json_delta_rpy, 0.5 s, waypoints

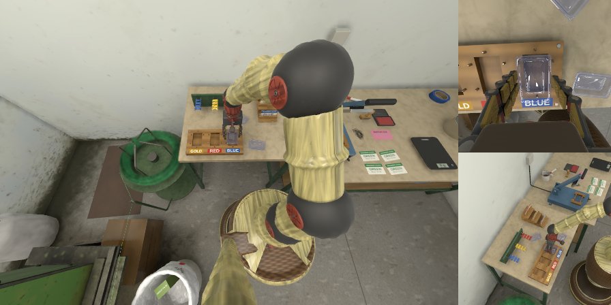R 504 121 875, 0 -1 -100, -9 -100 1, 65. Base. Camera 38 187 1608, 44 -5 -90, -10 -99 0

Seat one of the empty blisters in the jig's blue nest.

{"arm": {"position": {"x": 0.1, "y": 2.7, "z": 0.4}, "rotation": {"roll": 0.4, "pitch": -0.1, "yaw": 0.2}, "grip": 0.48}, "base": {"forward": -0.1, "left": 0.0, "turn_left": 0.0}}
